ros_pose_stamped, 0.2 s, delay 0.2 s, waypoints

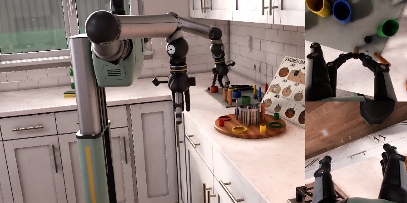R 338 -357 193, 0 0 -100, 0 100 0, 126, tips 0 -75 145, 23 74 147, 0 74 147, -23 74 147. L 525 462 93, 16 12 -98, 49 -87 -3, 12, tips 0 15 144, 23 -90 139, 0 -14 146, -23 -90 139. Base. Camera 448 -1605 573, -16 95 -26, 99 15 -7
right_pose: {position: {x: 0.3381, y: -0.3575, z: 0.1928}, orientation: {x: -0.001, y: -1.000, z: 0.001, w: 0.001}}
right_gripper: {position: 0.1261}
right_thumb: {thumb_x: 0.0000, thumb_y: -0.0753, thumb_z: 0.1451}
right_index: {index_x: 0.0230, index_y: 0.0737, index_z: 0.1467}
right_middle: {middle_x: 0.0000, middle_y: 0.0737, middle_z: 0.1467}
right_ring: {ring_x: -0.0230, ring_y: 0.0737, ring_z: 0.1467}
left_pose: {position: {x: 0.5246, y: 0.4616, z: 0.0926}, orientation: {x: -0.964, y: -0.248, z: -0.091, w: 0.039}}
left_gripper: {position: 0.0117}
left_thumb: {thumb_x: 0.0000, thumb_y: 0.0152, thumb_z: 0.1444}
left_index: {index_x: 0.0230, index_y: -0.0903, index_z: 0.1391}
left_middle: {middle_x: 0.0000, middle_y: -0.0142, middle_z: 0.1457}
left_ring: {ring_x: -0.0230, ring_y: -0.0902, ring_z: 0.1392}
base: {forward: 0.0000, left: 0.0000, turn_left: 0.000}

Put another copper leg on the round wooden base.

right_pose: {position: {x: 0.3378, y: -0.3571, z: 0.1929}, orientation: {x: -0.001, y: -1.000, z: 0.000, w: 0.001}}
right_index: {index_x: 0.0230, index_y: 0.0736, index_z: 0.1468}
right_middle: {middle_x: 0.0000, middle_y: 0.0736, middle_z: 0.1468}
right_ring: {ring_x: -0.0230, ring_y: 0.0736, ring_z: 0.1468}
left_pose: {position: {x: 0.5247, y: 0.4619, z: 0.1051}, orientation: {x: -0.964, y: -0.248, z: -0.091, w: 0.039}}
left_gripper: {position: 0.0000}
left_thumb: {thumb_x: 0.0000, thumb_y: 0.0102, thumb_z: 0.1424}
left_index: {index_x: 0.0230, index_y: -0.0866, index_z: 0.1412}
left_middle: {middle_x: 0.0000, middle_y: -0.0063, middle_z: 0.1428}
left_ring: {ring_x: -0.0230, ring_y: -0.0889, ring_z: 0.1397}
base: {forward: -0.0002, left: -0.0004, turn_left: -0.001}
